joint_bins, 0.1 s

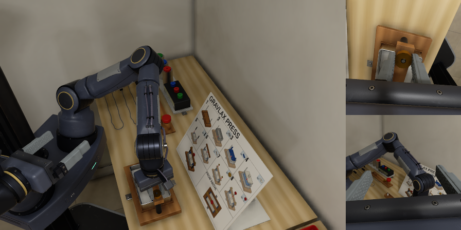R joints -16 -6 -33 103 62 94 66, 357 -176 497, 14 99 -7, 97 -13 19, 110. L joints 0 59 48 86 -59 75 24, 478 -14 133, 1 1 -100, -66 -75 -1, 27. Torso joints 580. Base. Camera 774 -526 993, -30 68 -67, 93 36 -5

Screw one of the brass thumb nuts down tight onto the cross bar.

128 128 128 127 128 128 129 255 131 131 135 128 123 133 90 45 127 128 128 128
